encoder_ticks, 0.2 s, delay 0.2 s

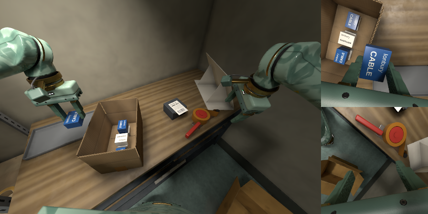R joints 73 55 -51 125 129 -138 24, 425 -254 282, 27 -1 -96, 96 0 27, 80. L joints 100 71 -82 120 151 -129 -65, 357 326 286, -12 -4 -99, -32 95 0, 44. Torso joints 400. Base. Head 3 45. Camera 127 4 579, 71 4 -71, 5 -100 0
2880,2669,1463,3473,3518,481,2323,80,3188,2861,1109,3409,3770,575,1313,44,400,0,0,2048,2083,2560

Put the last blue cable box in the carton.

2877,2668,1464,3473,3514,482,2322,80,3144,2712,1085,3529,3669,717,1413,34,401,0,0,2048,2083,2560
